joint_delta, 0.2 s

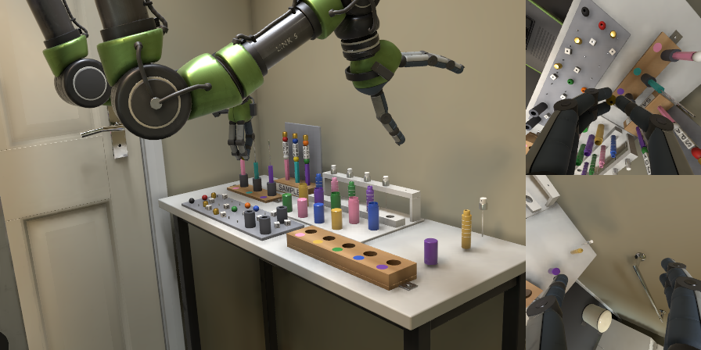R joints 16 2 117 9 -104 13, 578 -348 300, 78 -24 -58, 47 -39 79, 126, tips 0 -75 146, 12 74 147, -12 74 147. L joints -2 10 87 -22 -63 -144, 586 243 133, -1 0 -100, 86 51 -1, 4, tips 0 11 146, 12 -10 146, -12 -11 146. Torso joints 779. Base. Camera -174 -952 416, 55 80 -24, 81 -58 -7

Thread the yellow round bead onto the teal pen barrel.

R500499501500500500500i500500500m500500500 L537576479535447436496t500496499i500503499m500503499 B500500500
